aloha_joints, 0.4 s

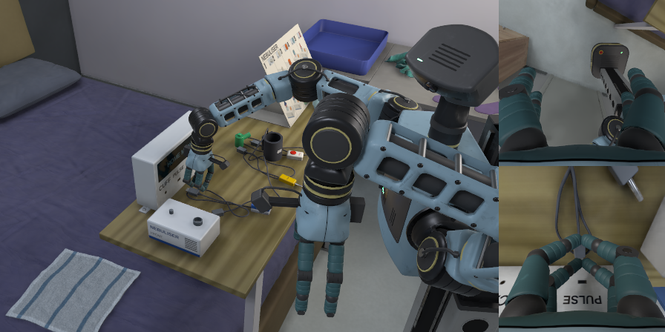R joints 98 41 -119 70 100 -66 -41, 586 -308 48, 9 -3 -100, 38 92 0, 0, tips 19 -7 129, 19 6 128, -19 6 129, -19 -6 129. L joints 17 139 11 101 -36 104 -74, 322 349 437, 0 0 -100, 0 -100 0, 112, tips 19 66 131, 19 -66 131, -19 -66 131, -19 66 131. Torso joints 683. Base. Camera 404 812 932, 2 -81 -58, -100 -6 4
[0.289, 2.420, 0.190, 1.769, -0.626, 1.823, -1.289, 1.00, 0.019, 0.066, 0.131, 0.019, -0.066, 0.131, -0.019, -0.066, 0.131, -0.019, 0.066, 0.131, 1.707, 0.714, -2.082, 1.223, 1.749, -1.150, -0.713, 0.00, 0.019, -0.007, 0.129, 0.019, 0.006, 0.128, -0.019, 0.006, 0.129, -0.019, -0.006, 0.129, 0.683, 0.000, 0.000, 0.000]

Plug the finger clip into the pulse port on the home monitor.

[0.289, 2.420, 0.190, 1.769, -0.626, 1.823, -1.289, 1.00, 0.019, 0.066, 0.131, 0.019, -0.066, 0.131, -0.019, -0.066, 0.131, -0.019, 0.066, 0.131, 1.704, 0.711, -2.081, 1.215, 1.751, -1.150, -0.717, 0.07, 0.019, -0.012, 0.131, 0.019, 0.012, 0.131, -0.019, 0.012, 0.131, -0.019, -0.012, 0.131, 0.683, 0.000, 0.000, 0.000]
